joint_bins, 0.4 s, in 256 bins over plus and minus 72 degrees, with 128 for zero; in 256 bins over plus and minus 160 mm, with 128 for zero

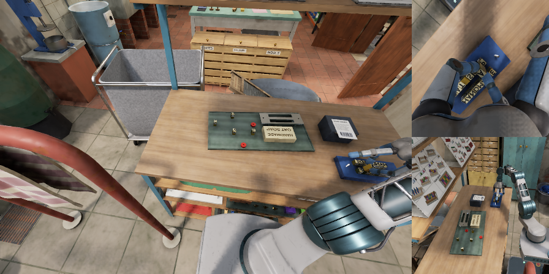R joints 57 6 44 66 -67 81 3, 418 -422 84, 0 31 -95, 100 1 0, 14, tips 0 -16 158, 126 0 136, 0 17 158, -126 0 136. Torso joints 564. Base. Camera 14 174 669, 60 9 -79, 15 -99 0

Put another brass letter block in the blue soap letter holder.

143 108 130 126 126 126 135 1 128 128 128 128 128 128 128 128 128 128 128 128 128 128 128 128
